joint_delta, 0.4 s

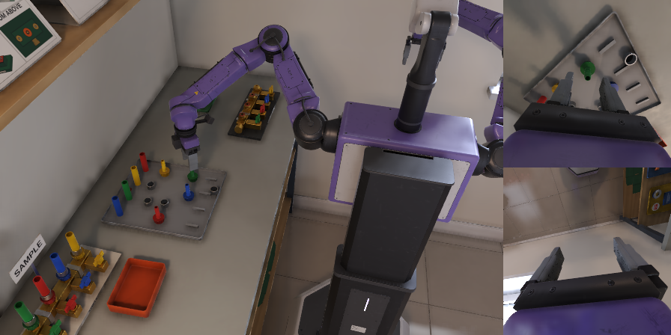R joints 136 10 54 68 106 107 -171, 544 -59 291, 0 0 -100, 0 100 0, 94. L joints 126 27 -92 116 87 -75 16, 64 632 89, 0 1 -100, -74 -67 -1, 50. Torso joints 735. Base. Camera -910 156 1046, 71 19 -68, 26 -97 -1

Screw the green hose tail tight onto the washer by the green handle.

R500498500498500501500500 L492522529495507527485500 B500500500
